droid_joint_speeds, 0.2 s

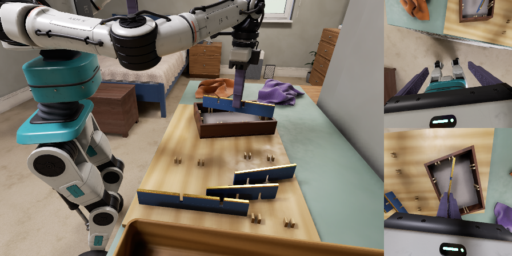R joints 81 33 -67 63 75 -103 -121, 589 -276 107, 0 0 -100, 52 85 0, 4. L joints 118 5 -81 98 -60 97 -83, 301 -50 271, 0 0 -100, 0 -100 0, 128. Torso joints 381. Base. Camera 341 -848 373, 16 85 -50, 98 -18 0

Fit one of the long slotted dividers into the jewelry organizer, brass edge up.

[0.02, 0.00, -0.05, -0.01, 0.03, 0.02, -1.32, 1.00, 0.00, 0.00, 0.00, 0.00, 0.00, 0.00, 0.00, 0.00, 0.000, 0.000, 0.000, 0.00]
